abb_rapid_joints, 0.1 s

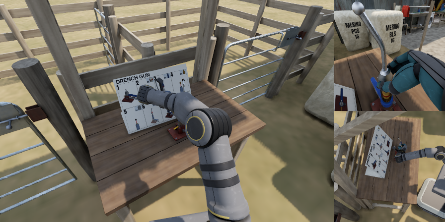R joints 2 46 32 72 105 -93 -2, 597 -17 203, 59 -39 -70, -54 -84 0, 23, tips 15 20 104, 18 55 105, 4 56 105. Torso joints 593. Base. Camera 24 146 710, 72 -11 -68, -15 -99 0
MoveAbsJ [2.2,46.2,31.6,72.3,104.7,-93.0,-1.7], vmax, fine, tool0;
g_MoveTo 23.0;
Set_thumb [14.8,20.3,104.5];
Set_index [17.8,55.5,105.0];
Set_middle [3.8,56.2,105.3];
Set_torso [592.6];
Set_base [0.0,0.0,0.0];

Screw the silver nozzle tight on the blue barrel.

MoveAbsJ [3.2,44.5,32.1,75.3,104.2,-91.0,-1.9], vmax, fine, tool0;
g_MoveTo 23.7;
Set_thumb [14.8,19.2,104.5];
Set_index [18.9,56.5,105.0];
Set_middle [3.8,57.8,105.3];
Set_base [-0.1,0.1,0.0];
